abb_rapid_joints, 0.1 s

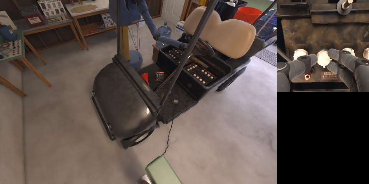R joints 18 29 58 59 -22 -93 -37, 512 -973 549, -1 1 -100, 100 -6 -1, 20, tips 0 -23 176, 15 19 178, -15 20 178. Torso joints 671. Base. Camera -934 -1978 1822, 29 51 -81, 87 -50 0
MoveAbsJ [18.5,29.1,57.5,58.8,-22.2,-93.3,-36.6], vmax, fine, tool0;
g_MoveTo 19.9;
Set_thumb [0.0,-22.7,175.8];
Set_index [15.2,19.4,177.9];
Set_middle [-15.2,20.0,178.0];
Set_torso [671.3];
Set_base [0.0,0.0,0.0];

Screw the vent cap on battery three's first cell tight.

MoveAbsJ [18.2,28.9,57.5,59.1,-22.2,-92.9,-36.5], vmax, fine, tool0;
g_MoveTo 5.2;
Set_thumb [0.0,2.9,164.1];
Set_index [15.2,-0.5,169.5];
Set_middle [-15.2,-0.8,169.3];
